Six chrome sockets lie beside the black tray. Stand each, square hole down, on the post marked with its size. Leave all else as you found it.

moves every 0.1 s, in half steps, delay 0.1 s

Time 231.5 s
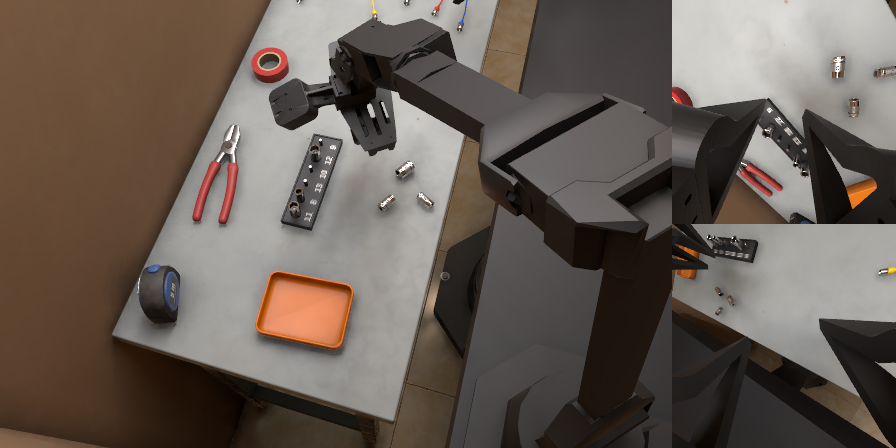C563 R527653418459582459472531591066 L495666367506598517530514406036

L576534473518464403500
L565538476517466413500
L549538482515470431500
L530538490510478453500
L515532494
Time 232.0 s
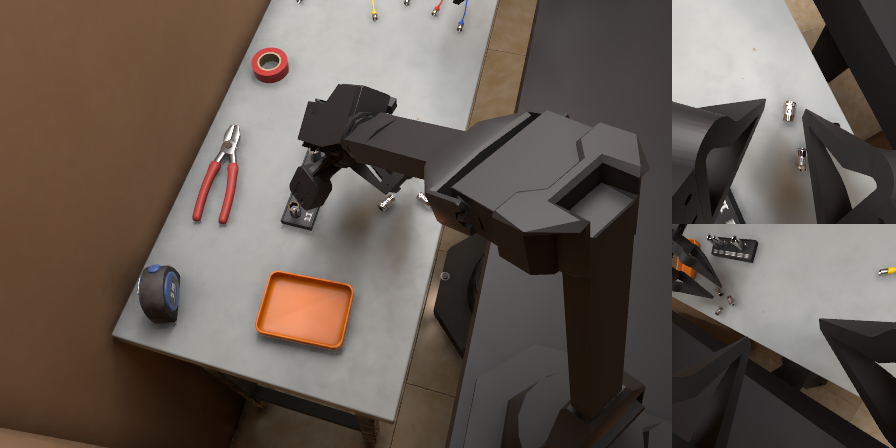C563 R527653418459582459472531591066 L507673362552579532554499416036

hold
L502510498503496494500
hold
hold
L498498502
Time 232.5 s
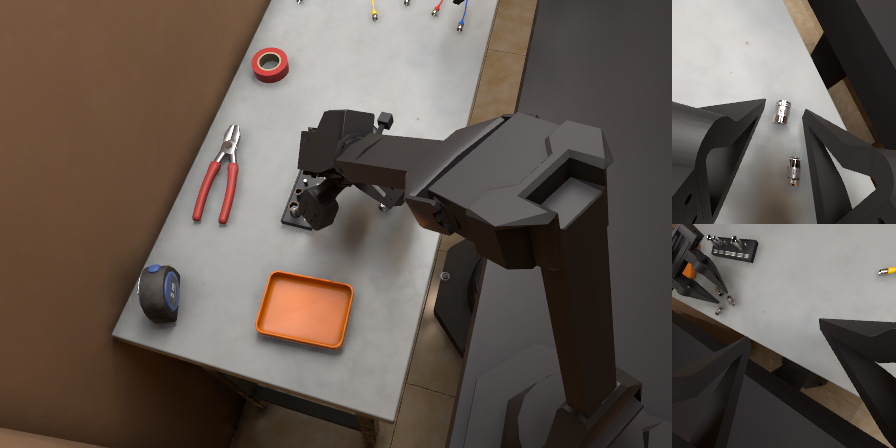C563 R527653418459582459472531591066 L509676362557574535557495418036

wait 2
L502506502
L503514504
L505526505
L507532505
L506532503
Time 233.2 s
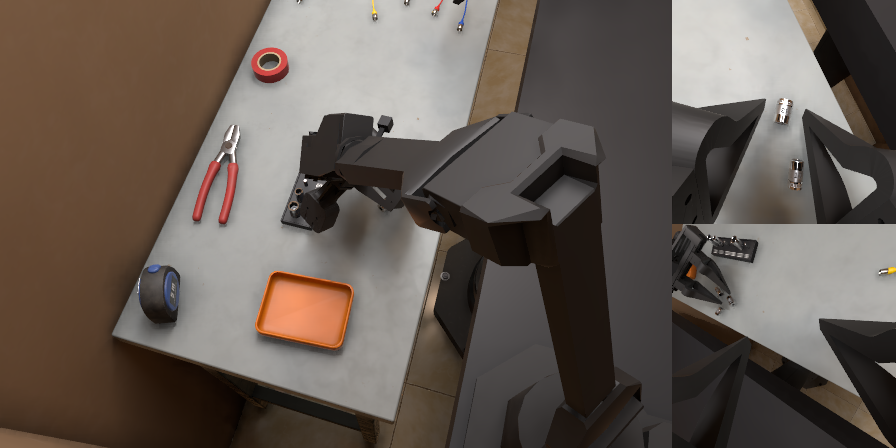C563 R527653418459582459472531591066 L509679362557574536557496418036

L504526502502500498496
hold
L502508502500500500481
L500502502500500500500
L500502502500500500492
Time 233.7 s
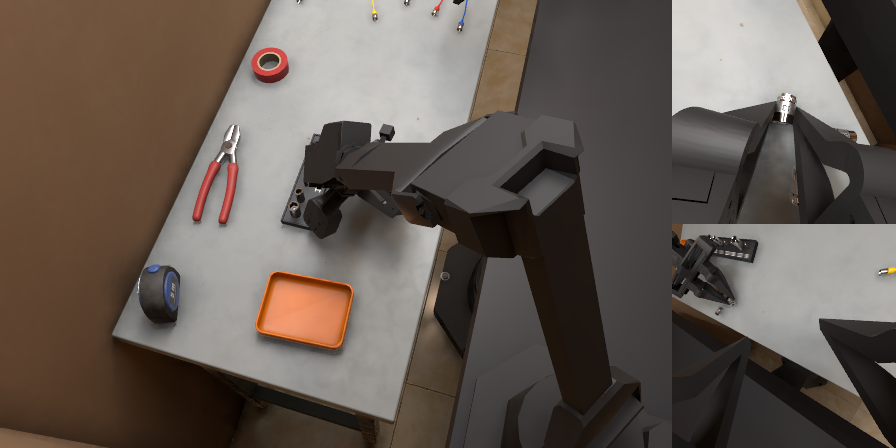C563 R527653418459582459472531591066 L510683362558573536557496418017

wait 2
L491474505505498507500
L479448507508500513500
L465428508504504531500
L448414510500512550500
L436414510491520569500
